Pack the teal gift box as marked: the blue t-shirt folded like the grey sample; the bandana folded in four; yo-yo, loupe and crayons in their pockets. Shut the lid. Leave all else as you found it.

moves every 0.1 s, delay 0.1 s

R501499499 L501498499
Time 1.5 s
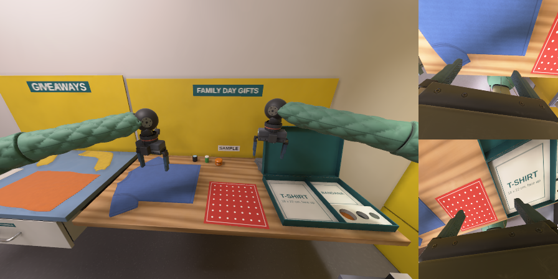C522 R564584393500600500597500475110e653544304 L435592382500600500597500474110e326555321 E514522

E510502
E534508
R500498498 E568515
E600522
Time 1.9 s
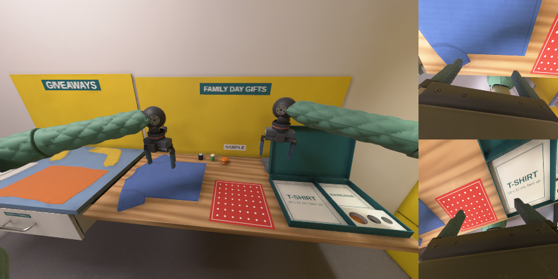C523 R576584388500600500595500467110e658543292 L447591386500600500595500467110e334555333 E519523

E621527
E626528
E614525
E585519
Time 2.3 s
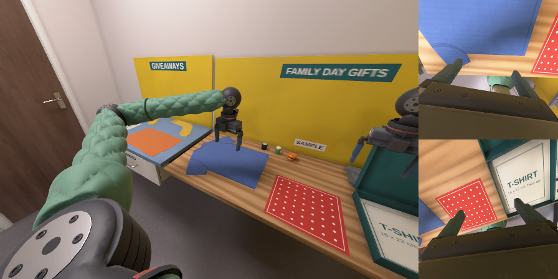C530 R643581330500600500568500427110e670541208 L528589390500600500568500427110e403552397 E547529

hold
hold
hold
hold
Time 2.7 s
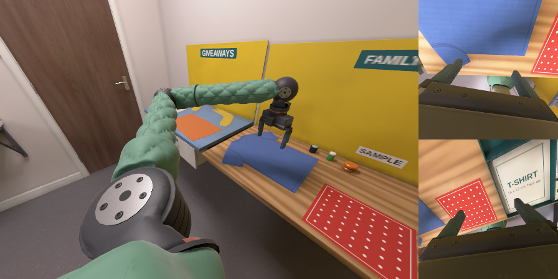C532 R662580295500600500550500413110e661540169 L563588378500600500550500413110e443551413 E560532

hold
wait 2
B500501501
B501507503
L499499499 B501517506
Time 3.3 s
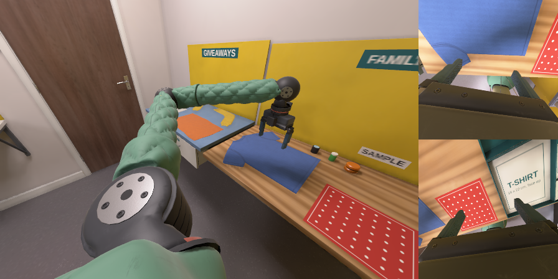C532 R662580294500600500550500413110e661540169 L564587378500600500550500413110e444551414 E560532

B502526510
B502534514
B503543518
B503549520
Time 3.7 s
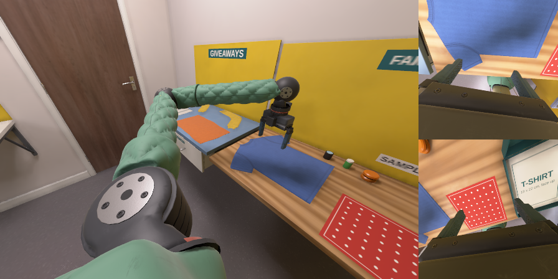C532 R662580295500600500550500413110e661540166 L563588379500600500550500413110e445551412 E560532

B503552522
B503556524
B503555523
B503555523
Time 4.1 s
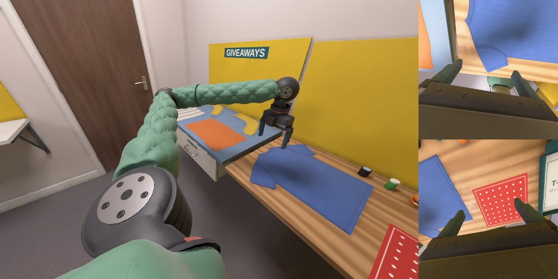C532 R662580295500600500550500413110e661540164 L563588378500600500550500413110e447551411 E560532

B503551521
B503546520
B502540517
B502531513
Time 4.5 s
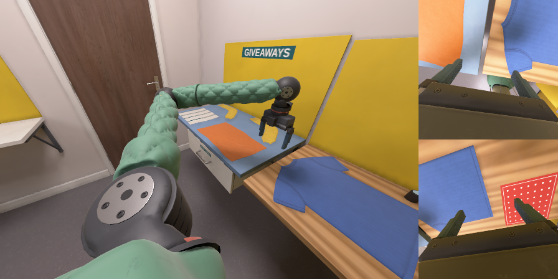C532 R662580294500600500550500413110e662540164 L564588377500600500550500413110e447551411 E560532

B502521509
B501512506
hold
hold
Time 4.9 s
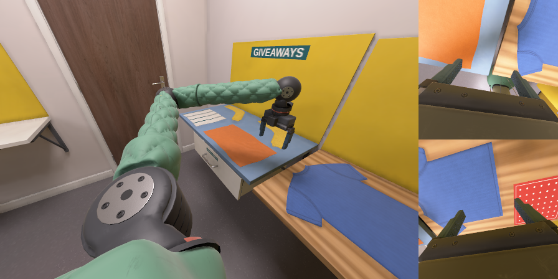C533 R663580293500600500550500413110e661540166 L564588377500600500550500413110e445551412 E560532

hold
hold
hold
hold
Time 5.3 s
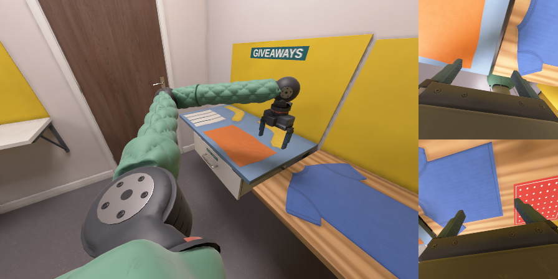C532 R662580294500600500550500413110e661540169 L564588378500600500550500413110e444551414 E560532

hold
hold
E493501
E472504
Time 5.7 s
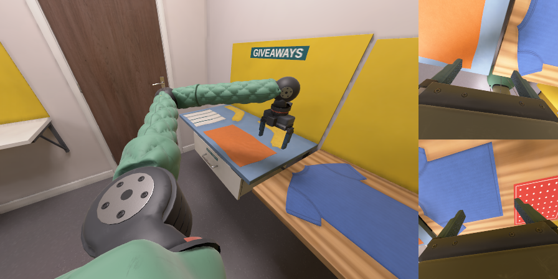C532 R662580294500600500550500413110e661540169 L564588378500600500550500413110e444551413 E560532

E440508
L499499499 E406512
E378516
E362518
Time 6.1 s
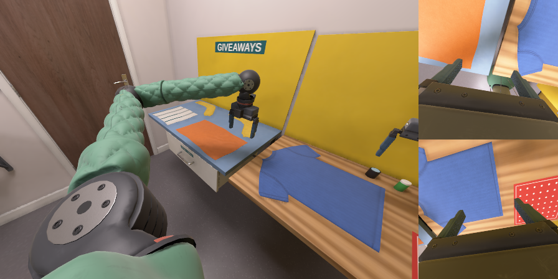C534 R639579336500600500571500429110e670539214 L522587391500600500571500429110e397550394 E545534

E358519
E369518
E393514
E426510
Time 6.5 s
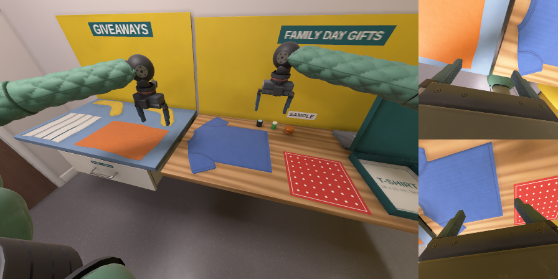C539 R555577398500600500598500480110e648537314 L427585379500600500598500480110e321549312 E511539

hold
hold
hold
hold
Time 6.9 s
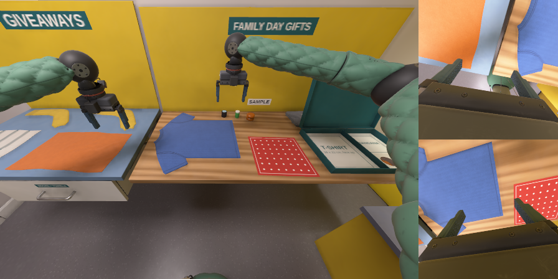C540 R521577406500600500600500499110e629537342 L399585363500600500600500499110e308548277 E500540

hold
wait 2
R501500497500496500495 L504499498500504500495
R501502495500492500490 L509500497500508500490
R502505492500489500500 L515502496500511500500
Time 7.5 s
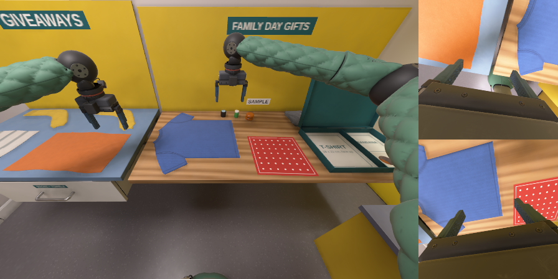C541 R520577406500600500600500504109e629537342 L399585363500600500600500496100e308548277 E500540

R503508489500487500495 L521504494500513500495
R503512485500486500500 L527507493500514500500
R503514483500485500495 L531508492500515500495
R504515481500484500500 L535510491500516500500
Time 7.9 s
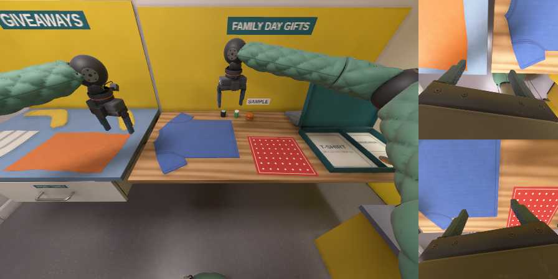C541 R521582401501600500597499523090e631540342 L409588360500600500597500477090e310548282 E500540

R504516480500483500495 L537510491500516500495e513498528
R503518479500483500500e506510497 L538511490500517500500
R503519478500483501495 L538511490501518500495
R503518479500483501500 L537512490500518500500
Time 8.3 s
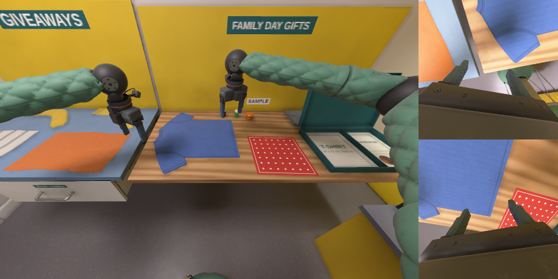C541 R522589393501600500589499546080e635543339 L424593357500600500588500453080e315547292 E500540

R504519479500482500495 L535513490500518500495
R504518480500482500500 L533513491500518499500
R503518481499483500495 L530513492500517499495
R502516483499484500500 L524511494500516500500
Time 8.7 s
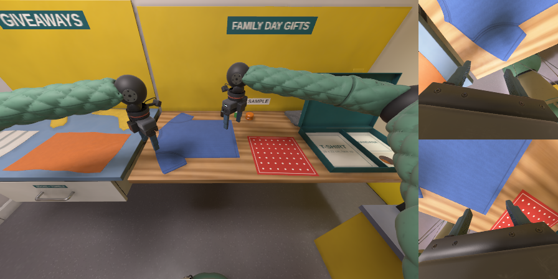C541 R523598385500600500573500568070e639548336 L438599353500600500573500431070e321549304 E500540

R502516485500484500495 L519512495500516500496
R502514486500485500500e504509498 L514512496500515500500
R502514488500486500496e502508499 L512512497500514500497
R502514488500486500500e501507499 L510513497500514500500
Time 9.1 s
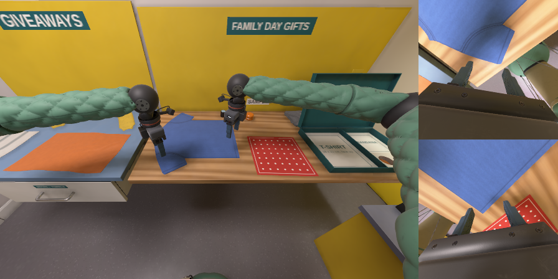C541 R523606379500600500556500583061e641553335 L445605351500600500555500417063e326552311 E500540

R502517488500486500496 L509515497500514500496e506509509
R502515489500486500500 L508515497500514500500
R502515489500486500495 L509514497501514500497
R502516489500486500500 L508516497500514500500
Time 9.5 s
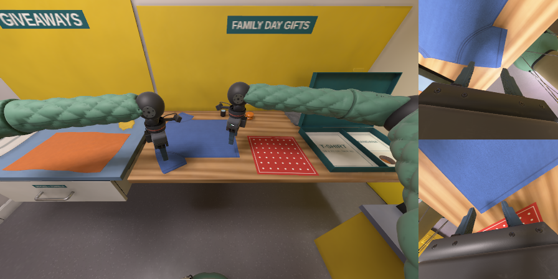C541 R524611374501600500537500593052e643554334 L449611351500600500537500407056e328553314 E500540

R502515489500486500496 L507515498500514500496
R501514490500487500500 L506515498500513500500
R501512492500487500496 L506513498500513499497
R501509493500488500500 L505510498500512499500
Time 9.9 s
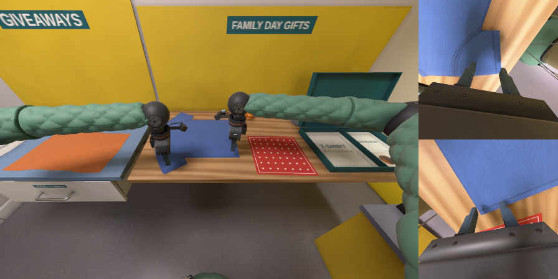C541 R524618370501600500518500598044e644558332 L452618350500600500517500402049e330557317 E500540

R501508494500489500496 L504509498500511500496
R501505495500491501500 L502506499501509500500
R501503497500493501500 L501503499501507500500
R500501498500496500500 L501500498500504500500
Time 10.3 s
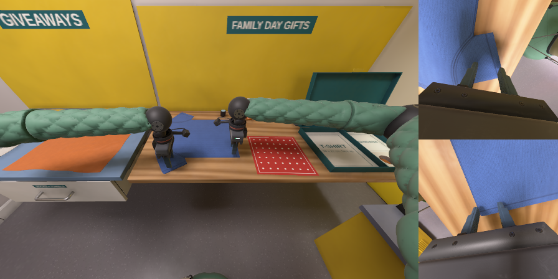C541 R525622368500600500503500600040e645560332 L453622350500600500502500400045e331559318 E500540

L501499499
hold
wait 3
R500498498 L500498498
R500497498 L500497498
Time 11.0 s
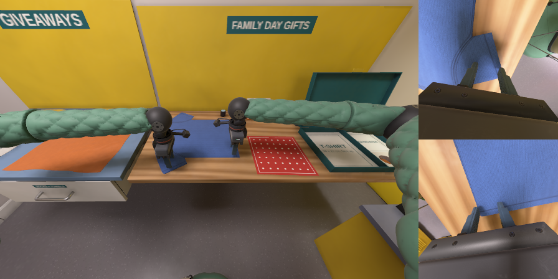C541 R524622368500600500501500600040e645561332 L453622350500600500500500400045e331559318 E500540

hold
hold
hold
R500501499 L501501499
R500503499 L501503499
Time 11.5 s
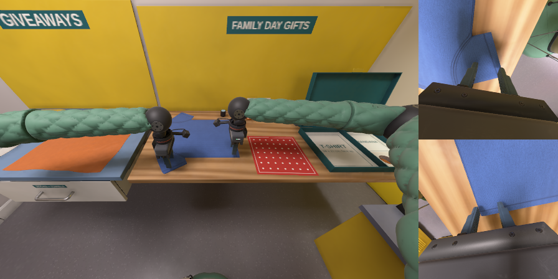C541 R524622368500600500501500600040e645561332 L453622350500600500500500400045e331559318 E500540

R501506500 L500506499e502502502
R501508500 L500507499
R501509499 L500508499
R500508499 L501509499
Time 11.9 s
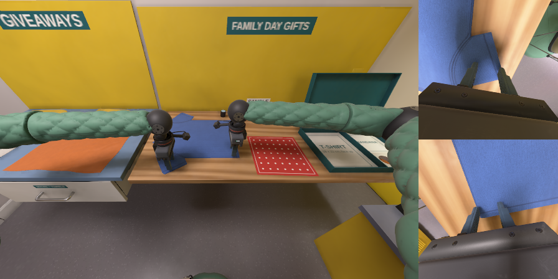C541 R524625368500600500501500600040e645562332 L453625349500600500500500400045e331560318 E500540

R500506500 L501506500
R500504500 L500503500
L500502500
hold
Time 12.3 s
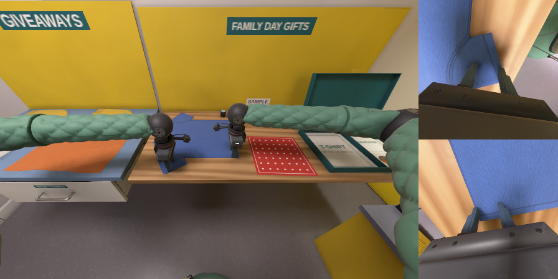C540 R524628369500600500501500600040e644564332 L453628350500600500500500400045e332562319 E500540

hold
R500502500500499500495 L500502501500500500494
R500502502500499500490 L500502502500500500490
R500502502499500500500 L500502503
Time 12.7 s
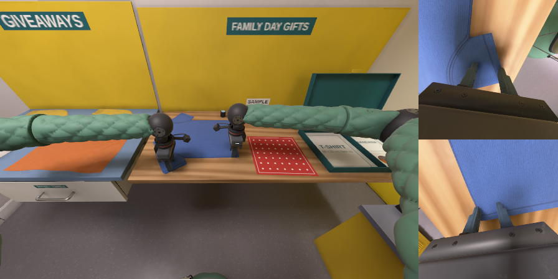C540 R524628369500600501500499600030e644564332 L453628350500600499500499400042e332562319 E500540

R501502502499500500495 L500502503501500501493
R501502502 L500502503
R501502502500500500495 L500502503500500500494
R500502502 L500502504
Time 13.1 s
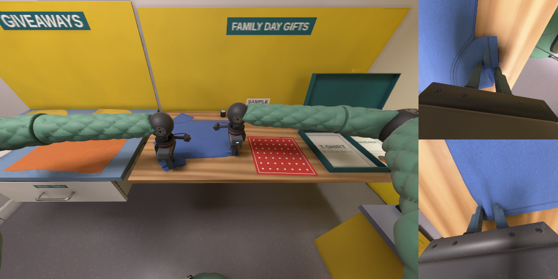C540 R524628370500600500500500600020e644564333 L453628352500600500500500400023e332562320 E500540

R500502502500500500495 L500502504500500500494
R501502503 L500502503
R501502502499500500496 L500502503501500500494
R501502502 L500502503
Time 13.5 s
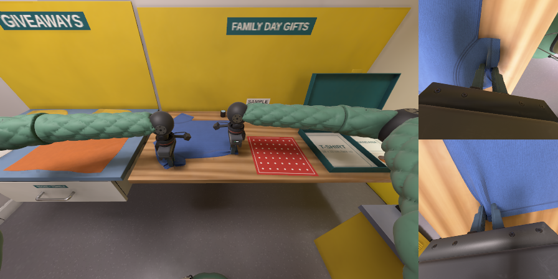C540 R524628372500600500500500600011e644564333 L453628353500600499500499400011e332562320 E500540

R501502502500501500497 L500502503500500500497
R501502503 L500502503
R501502502500500500500 L500502503501500500495
hold
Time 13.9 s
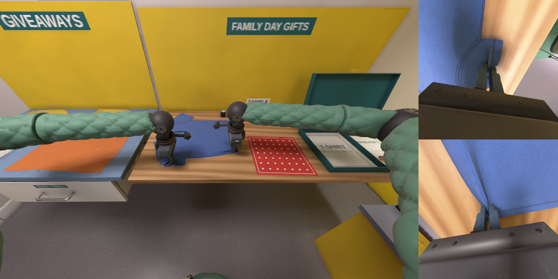C540 R524628373500600500501500600006e643564333 L453628355500600499500499400004e332562320 E500540

hold
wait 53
R500500500498500500500 L500494501498500501500
R500497500496500500500e495499504 L500486502496500501500
R501495501495500500495e495498504 L501481504495500500500
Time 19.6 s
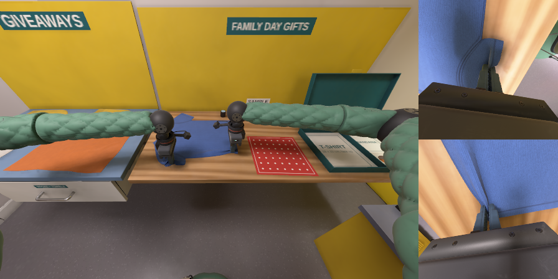C540 R524628373500600499500501600006e643564333 L453627355500600499500499400003e333562320 E500540

R501493500495500500500e495499504 L501480505495500500500
R500492500495500500500e496499504 L501480506495500500500
R500492502495500500500 L501481509495500500500
R500492504495500500500 L500481512494500500500
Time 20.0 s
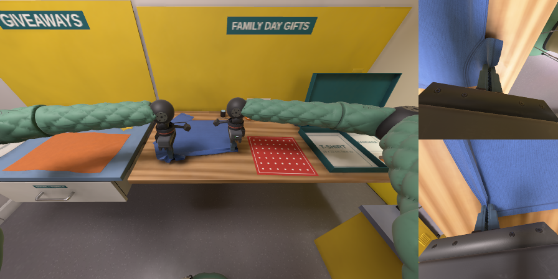C541 R524626373500600491500509600003e642562334 L453619357500600492500492400003e334558321 E500540

R500493503495500500500 L500483514494500500500
R501494504495500500500 L500485515495500500500e509493509
R501494504495500500500 L501485516495500500500
R500494504495500500500 L501486517495500500500
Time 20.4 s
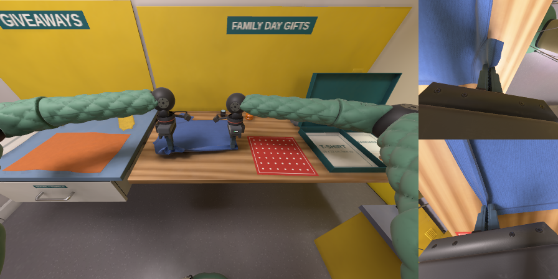C541 R524623375500599484500516599003e640562335 L453613363500599483500483401003e337555324 E500540

R500495505495500500500 L500488519495500500500
R500495505495500500500 L500490520496500500500
R500495506495500500500 L500491521495500500500
R500495506495500500500 L500493522495501500500
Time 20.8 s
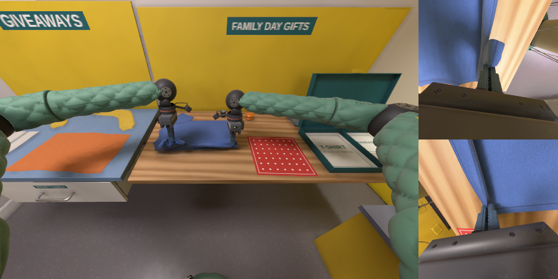C541 R524622378500597476500524597003e638562337 L453608372500597476500476403003e340554327 E500540

R501496505495500500500 L500495521495500500500
R501498503497500500500 L501497512
hold
L500498499
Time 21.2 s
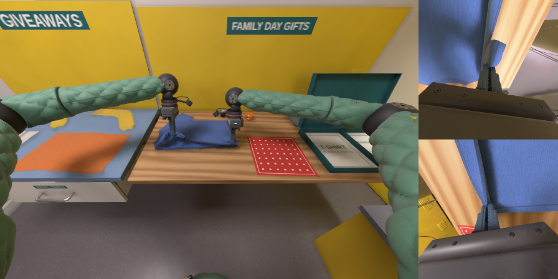C541 R524621380500595470500530595003e636562338 L453606379500595469500469405003e344554331 E500540

R500498498
hold
hold
hold
hold
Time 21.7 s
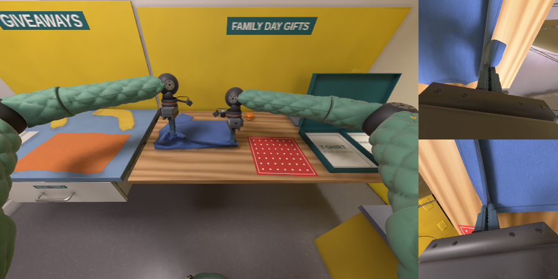C541 R524621380500595470500530595003e636562338 L453606380500595470500470405003e344554331 E500540

hold
R501497502496500500500e496503503 L501497508496500500500e511499509
R500496505493500500500 L501497518493500500500
R500497507492500500500 L501499523492500500500
R500498506492500500500 L500502522492500500500
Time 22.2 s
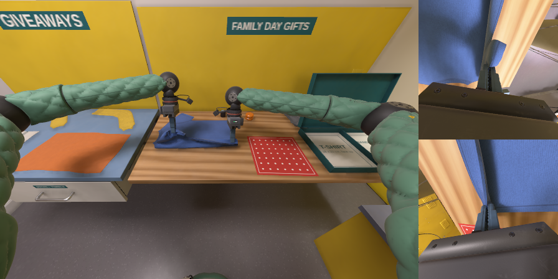C541 R524620381500594465500535594003e635562339 L453605384500594465500465406003e347553334 E500540

R500498505492500500500 L500503520492500500500
R500499504492500500500 L500504518493501500500
R500500504492500500500e490507506 L501506517493501500500e522506516
R501501504492500500500e490505506 L500508517492500501500e523499516
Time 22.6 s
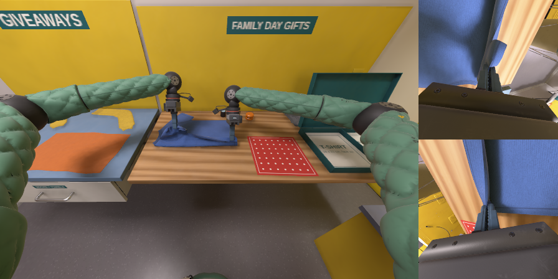C541 R524619384500589454500546589003e631564341 L453607393500589454499454411003e354556339 E500540

R501502504492500500500e486508508 L501510516492500501500e525495515
R500502503492500500500e486510508 L500511514492500500500e523499514
R500502503492500500500e487506508 L500512512493500500500e522501515
R500502502492500500500e485501509 L500514510493500500500e523501514
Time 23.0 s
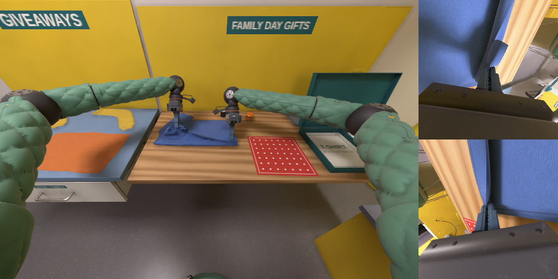C541 R524621385500583444500556583003e628565343 L453612400500583444499444417003e361553344 E500540

R500503501492500499500e485499509 L501514508493500500500e523505514
R500503501492500500500e485499509 L500514506492500500500e524503514
R500504501492500500500e485500508 L500517503492500500500e525503513
R500504500493500500500e486501508 L500515502493500500500e521506512
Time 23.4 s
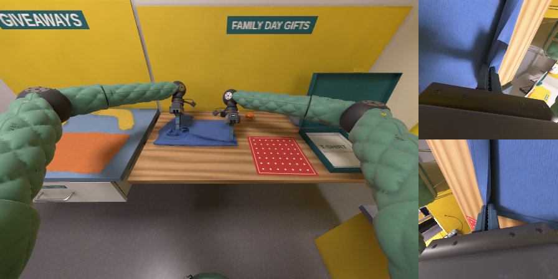C541 R524622387500575434500566575003e624564346 L453618404500575434499434425003e368553348 E500540

R500502499496500500500 L500509500496500500500
hold
hold
hold
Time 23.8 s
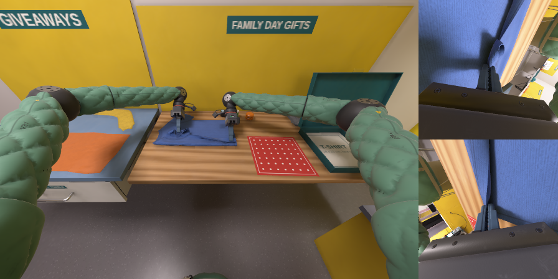C541 R524624387500571429500571571003e622563346 L453623404500571429499429429003e372553349 E500540

hold
hold
hold
hold
R500498499500500500510 L500498499500500500510
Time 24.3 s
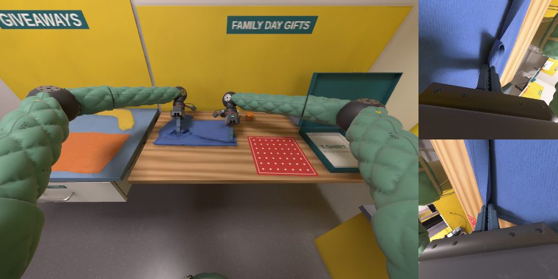C541 R524624387500571429500571571003e622563347 L453623405500571429499429429003e372553349 E500540

R500497499500500500513 L500497499500500500513
R500496499 L500496499
R500496499500500500509 L500496499500500500509
R501496499 L500496499
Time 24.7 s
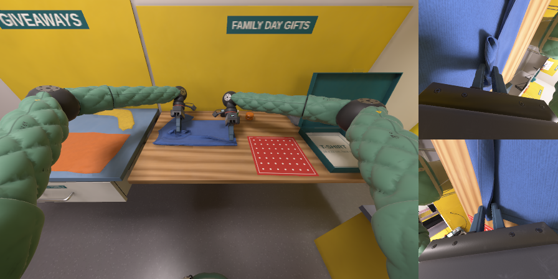C541 R524623387500571429500571571025e622563347 L453623405500571429499429429025e372553349 E500540

hold
R500498499
L500498499
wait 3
R500498499504500500506 L500499499504500500508
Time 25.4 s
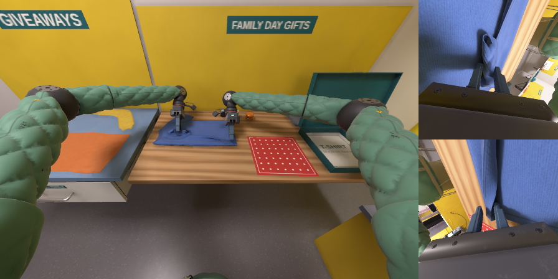C541 R524623387500571429500571571025e622563347 L453622405500571429499429429025e372553349 E500540

R500498499509500500512 L500499499509500500516
R500498499513500500500 L499498498513500500500
R500499499515500500506 L499498497515500500508
R500499499516500500500e507492496 L498499497516500500500e490492494
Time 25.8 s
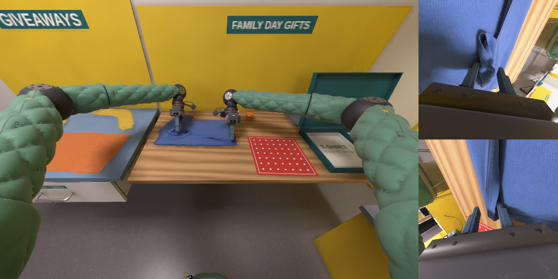C541 R524623387500578438500562578037e625561345 L453622404500578438499438422041e368551347 E500540

R500500499517500500506 L498500498517500500508
R499499499517500500500 L498500499517500500500
R500500499518500500506 L498500498518500500508
R500499500517500500500 L498499498517500500500
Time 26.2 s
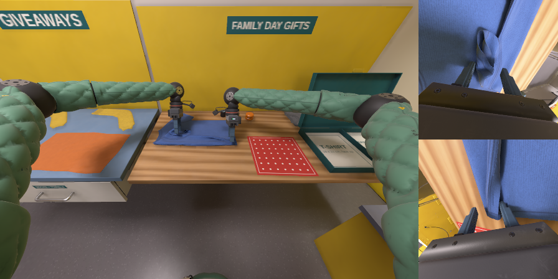C541 R524623387500591458500542591049e630556342 L452623404500591458499458409057e360546343 E500540

R500500499517500500500e507493495 L498499498517500500507
R500501500517500500500 L498502500516500500500e491497493
R501501500516500500505 L498503501516500500508
R500501502514500500500 L498503502515499500500
